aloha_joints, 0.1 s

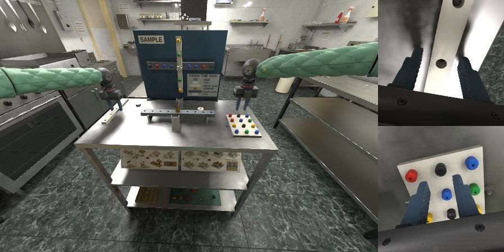R joints 122 47 -124 102 -71 77 -132, 787 -291 76, 0 0 -100, -3 -100 0, 32. L joints 111 53 -119 82 104 -79 23, 879 486 16, 0 0 -100, 2 100 0, 48. Torso joints 537. Camera 150 2 430, 80 1 -61, 1 -100 0
[1.933, 0.927, -2.083, 1.431, 1.811, -1.380, 0.408, 0.44, 2.124, 0.826, -2.166, 1.780, -1.247, 1.338, -2.309, 0.29, 0.537]

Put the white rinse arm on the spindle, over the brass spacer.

[1.932, 0.928, -2.082, 1.430, 1.812, -1.381, 0.406, 0.07, 2.124, 0.826, -2.166, 1.780, -1.247, 1.338, -2.309, 0.29, 0.537]
